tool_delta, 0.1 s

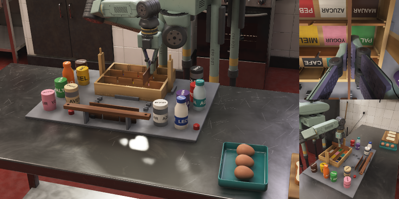R -19 753 1690, 1 100 0, 95 -1 -30, 3. Base. Camera 1738, -1 47 88, 100 3 0

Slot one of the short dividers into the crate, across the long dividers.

R500500502500500500497 B500500500
